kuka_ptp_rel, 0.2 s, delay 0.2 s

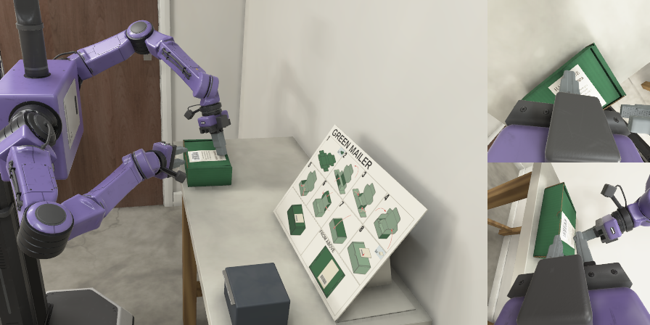R joints 37 72 123 140 -141 -19 -49, 437 -60 977, 55 79 -26, 19 18 97, 28. L joints 117 18 60 88 -50 -62 30, 569 -6 962, 24 -25 -94, -73 -68 0, 0. Torso joints 713. Base. Camera 383 -1321 1606, 17 87 -46, 98 -17 6

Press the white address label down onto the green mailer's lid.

R: PTP_REL {A1 3.95, A2 1.03, A3 -2.93, A4 -1.10, A5 18.80, A6 -0.95, A7 -18.17}
L: PTP_REL {A1 1.43, A2 1.48, A3 -0.20, A4 5.10, A5 -2.12, A6 1.13, A7 3.40}
L: GRIP(3.3)
